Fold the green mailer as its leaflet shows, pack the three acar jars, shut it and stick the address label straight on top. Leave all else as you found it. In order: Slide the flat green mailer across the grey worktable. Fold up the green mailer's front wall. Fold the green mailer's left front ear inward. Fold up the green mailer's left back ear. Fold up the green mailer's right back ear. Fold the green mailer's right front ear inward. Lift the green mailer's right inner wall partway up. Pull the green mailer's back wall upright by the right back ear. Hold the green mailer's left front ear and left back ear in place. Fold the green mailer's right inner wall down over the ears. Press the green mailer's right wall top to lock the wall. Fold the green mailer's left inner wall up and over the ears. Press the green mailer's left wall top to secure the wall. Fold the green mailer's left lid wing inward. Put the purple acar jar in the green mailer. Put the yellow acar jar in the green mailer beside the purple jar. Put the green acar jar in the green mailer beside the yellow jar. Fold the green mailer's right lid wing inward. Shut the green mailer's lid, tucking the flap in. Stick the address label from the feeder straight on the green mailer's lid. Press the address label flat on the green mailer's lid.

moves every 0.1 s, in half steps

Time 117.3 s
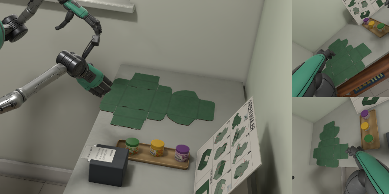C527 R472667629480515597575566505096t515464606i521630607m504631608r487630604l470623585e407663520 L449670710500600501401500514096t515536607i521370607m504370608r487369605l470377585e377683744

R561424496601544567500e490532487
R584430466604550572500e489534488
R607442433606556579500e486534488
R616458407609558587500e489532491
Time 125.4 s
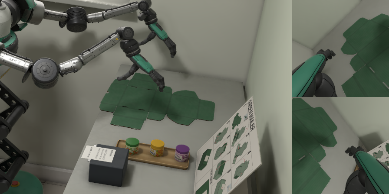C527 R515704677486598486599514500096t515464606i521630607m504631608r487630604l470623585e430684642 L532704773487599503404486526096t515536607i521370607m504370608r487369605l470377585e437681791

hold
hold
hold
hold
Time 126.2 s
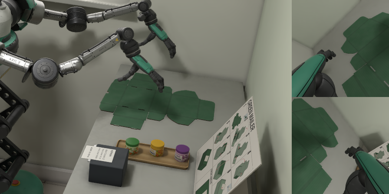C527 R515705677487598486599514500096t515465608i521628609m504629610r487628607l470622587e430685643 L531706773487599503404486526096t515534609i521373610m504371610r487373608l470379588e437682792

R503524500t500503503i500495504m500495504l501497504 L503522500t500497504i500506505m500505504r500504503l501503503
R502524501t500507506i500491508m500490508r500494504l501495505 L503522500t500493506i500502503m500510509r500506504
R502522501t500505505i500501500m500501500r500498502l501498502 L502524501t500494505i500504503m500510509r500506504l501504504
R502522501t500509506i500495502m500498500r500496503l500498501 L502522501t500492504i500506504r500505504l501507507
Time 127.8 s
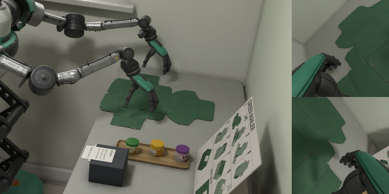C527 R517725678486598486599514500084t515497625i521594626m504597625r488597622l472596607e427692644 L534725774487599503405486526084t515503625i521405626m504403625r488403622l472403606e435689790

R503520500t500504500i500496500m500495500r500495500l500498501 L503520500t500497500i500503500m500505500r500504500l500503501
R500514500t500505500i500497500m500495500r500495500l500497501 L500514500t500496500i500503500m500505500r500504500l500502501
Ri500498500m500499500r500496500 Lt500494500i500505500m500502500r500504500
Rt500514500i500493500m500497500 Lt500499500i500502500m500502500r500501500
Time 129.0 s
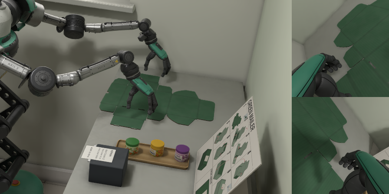C527 R518728678487598486599514500070t515505625i521589626m504589625r488590622l473592608e427693644 L534728773487599504405486526070t515495624i521410625m504411625r488410622l472409609e435690790

R504512501 L500524500500498500500
R510528501 L501546498
R509536502 L500550497
R504534501500498500500 L500532500
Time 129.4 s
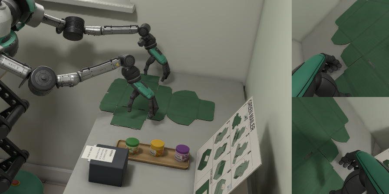C527 R519733678486598486599514500070t515505625i521589626m504589625r488590622l473591608e427694646 L534735773487599503404486526070t515495624i521410625m504411625r488410622l472409609e435692789

R500530500 L497516500
R498524499500500500500
R498514499
R500506500
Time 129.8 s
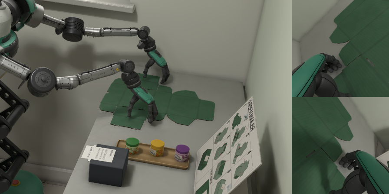C527 R519737678486598486599514500070t515505625i521589626m504589625r488590622l473591608e426695646 L534737773487599503404486526070t515495624i521410625m504411625r488410622l472409609e435693789

hold
hold
Ri501501500 L502506501
R498506499 L502510501
hold
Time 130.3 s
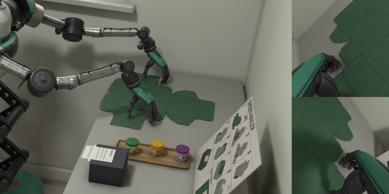C527 R519737678487598486599513500070t515505625i520589625m504589625r488590622l473591608e426695646 L534738773487599503404486526070t515495624i521410625m504411625r488410622l472409609e435693788

hold
Ri501501500
R500506500
R499506502 L498502499
R491504508 L491502495
R481504513i502502500 L481502489
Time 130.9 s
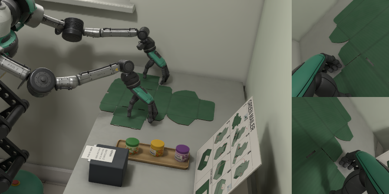C527 R519737678487598486599513500070t515505625i521590625m504589625r488590622l473591609e426696646 L534738773487599503404487526070t515495624i521410625m504411625r488410622l472409609e434694789

R465504502 L462502483
R450502484 L447502479m500500501
R444504473i501498500e473534446 L440502478i501501500
R442504472i500496500 L438502477500500503500
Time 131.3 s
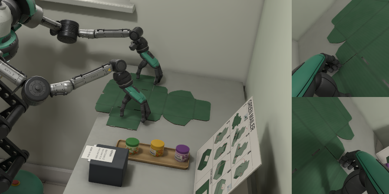C527 R510737677488598486599513500071t515505625i523592625m504589625r488590622l473591609e421702639 L524738769488599503404487525070t515495624i521410625m504410625r488410622l472409609e427699796

R442504472i499496500 L438502477e462512539
R444502473 L438502477
R447502473i499497501 L438502477
R450502473i499497501 L441502477
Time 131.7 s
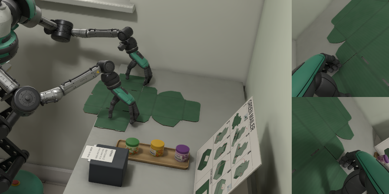C527 R499738672488598486599513500070t515504625i522590625m504589625r488590622l473591609e415708629 L512738764488599503404487525070t515495624i521410625m504410626r488410622l472409609e419702804

R459502474i499497501 L450502476m500501500
R469502471 L461502475
R477504462i500497500 L472502465500500503500
R482504450 L478504458i500501501
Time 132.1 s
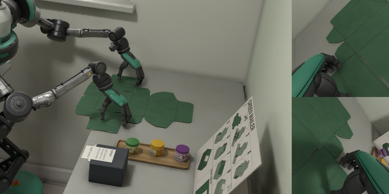C527 R493737666487598486599513500070t515504625i521589626m504589625r488590622l473591609e410710623 L504738759487599503404487525070t515495624i521411625m504410626r488410622l472409609e415703806

R484504442 L481504445m501501500
R484502439 L483504436m501501500
R485502437 L486504433
R486504439 L485504435
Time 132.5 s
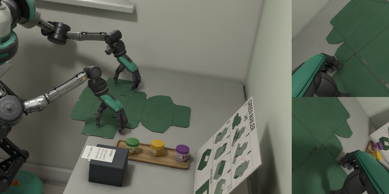C527 R489737654487598486599513500069t515504625i521587626m504589625r488590622l473591609e404711615 L500738748488599503404487525069t515495624i521412626m504411625r488410622l472409609e417705802

R487504444i500501500 L485504440
R485504453 L483504446i501498499
R479504469i499501500 L479504463
R479500482i499501500 L477502481
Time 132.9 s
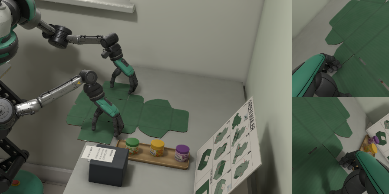C527 R486737645487598486599513500070t515504625i521589625m504589625r488590622l473591609e399711609 L497738737488599503404487525069t515495624i521412625m504411625r488410622l472409609e418708798

R490488494500500503500 L489490491i500498500
R504472498 L505474494i500498500
R511452499i501500500e524478499 L513452498i500499500
R511442496 L510442501i500501500m500499500
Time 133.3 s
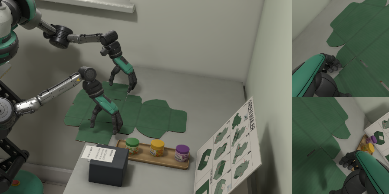C527 R486732644486598486599514500070t515504625i521589625m504589625r488590622l473591609e400709608 L496733736487599503404486525070t515495624i521410625m504411625r488410622l472409609e420707797

R505458497 L504458501i500501500
L500482500
hold
hold
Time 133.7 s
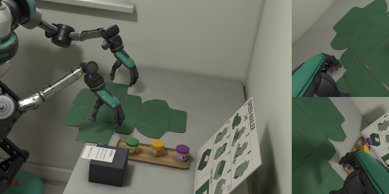C527 R486727644486598486599514500070t515504625i521590625m504589625r488590622l473591609e402707608 L497728736487599503404486525070t515495624i521411625m504410625r488410622l472409609e422705797

hold
hold
R498498499 L499500502
hold
hold
L500500500
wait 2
B496500501
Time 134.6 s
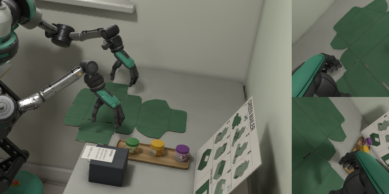C527 R486727644486598486599514500070t515504625i521590625m504589625r488590622l473591609e402707608 L497728737487599503404486525070t515495624i521411625m504410625r488410622l472409609e422705797

B484502503
B471505505
B465506506
B472505505
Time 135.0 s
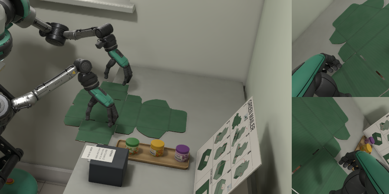C527 R478727648486598486599514502070t515504625i521590625m504589625r488590622l473591609e394707611 L487728741486599503404486524070t515495624i521411625m504410625r488410622l472409609e411705800

hold
hold
hold
R507506498
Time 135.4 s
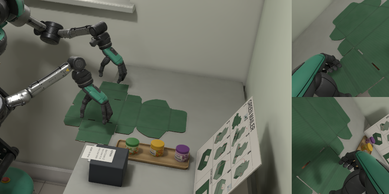C527 R476728649486598486599514502070t515504625i521590625m504589625r488590622l473591609e391707612 L485728742486599503404486524070t515495624i521411625m504410625r488410622l472409609e408705802

hold
hold
hold
hold
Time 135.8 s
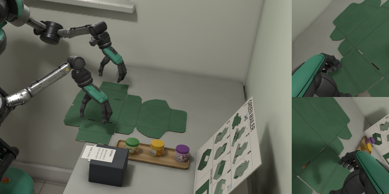C527 R474727650487598486599514502070t515504625i521590625m504589625r488590622l473591609e391707612 L483727743487599503404486524070t515495624i521411625m504410625r488410622l472409609e408705802

hold
hold
R501500517501484498500t500498500i500502500m500502500r500502500l500502499 L473500480499494486500t500499500i500502500m500501500r500501500l500501500
R506502534501468496500t500496500i500503500m500504500r500503500l500503499 L448502459499488470500t500496500i500503500r500504500l500503501
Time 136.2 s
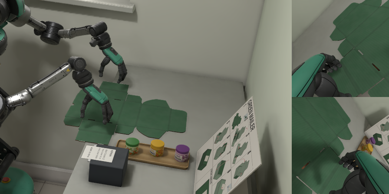C527 R475727650487598486599514506071t515504625i521590625m504590625r488590622l473591609e391707612 L483728741490599503403489522069t515495624i521411625m504411625r488410622l473409609e407706802

R508504541501460496500t500496500i500504500m500504500r500504500l499504498 L435506447498486465500t500487500i500507501m500504500
R507502538501460496500t500497500m500503500r500503500 L436504449498486465500t500497500i500503500m500505500r500503500l500503500
R509504539502460494500t500496500i500504500m500504500r500504500l499505498 L436506449497486463500t500496500i500504500m500503500r500502500
R509504539504460495500 L437506447497486463500t500502500i500501500m500502500
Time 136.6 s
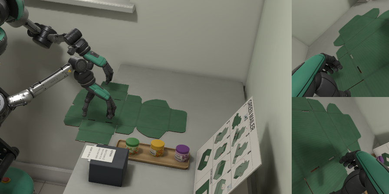C527 R477728659495598483594511534081t515499625i521595625m504594625r488595622l473593608e392707613 L470729730516599501402516512057t515488625i521417625m504415625r488414622l473414609e398712804

R508504541503460497500t500496500i500504500m500504500r500504500l500506497 L437506447498488465500t500499500i500501500r500503500l500501500
R509502539501462496500t500497500i500503500m500503500r500503500 L439506448498488465500t500494500i500503500m500502500r500504500l500503500
R509504539502462494500t500496500i500503500m500504500r500504500l500504498 L439508448498486465500t500501500i500500499m499500500
R507504538504460495500i500503500m500503500r500503500 L439508448498486465500t500494500i500504500m500503500r500503500l500503500
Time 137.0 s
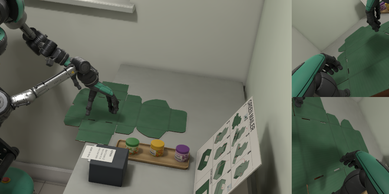C527 R480729667502599484581508559091t515494625i521600625m504599625r488600622l473597606e394707615 L458730720540591501409540503053t515485625i521419625m504416625r488418622l473416609e391720799

R506504539504460495500t500497499i500503500m500504500r500504500l499505497 L442506451498486465500t500501500i500502500
R507504538501462496500t500497499i500503499m500504500r500504500l500504498 L448506456497488469500t500497499m500501499e482528459
R510504537501462496500t500496499i500503499m500504500r500504500l500504498 L469504471498492480500t500502500m500502500
R509502539504460495500i500502500m500502500r500502500 L489500488m500502500
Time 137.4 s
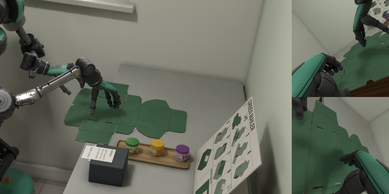C527 R482730675509599487561505579096t515490624i521602626m504604625r487605622l472602603e397706619 L448730711559581504419559495049t515484624i521421625m504419625r488420622l473418609e388726791

R509504539504460495500t501496499i500506498m500504499r500503499l499504498 L500500500
R509504539501460496500m500504499r500503499
R509504536501460496500t500496498i500504498m500504498r500504498l500504497
R507504538501462496500m500502499l500503498
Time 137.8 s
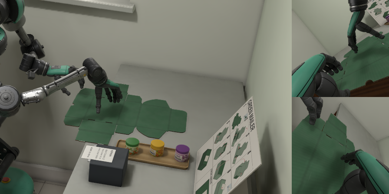C527 R484731683515599492536502593096t515486622i521607624m504608624r487609621l472605602e401705623 L448730711559581504419559494050t515486625i521421625m504420625r488420622l473418609e387726791

R509510536504464495500t500497498i500507497m500504498r500504498l500504497
R508516533503466497500t500501501i500502499m500500501r500500501l500501499
R505526522501476498500t500498499i500505497m500502499r500502499l500504497
R502534513500486497500l499504498
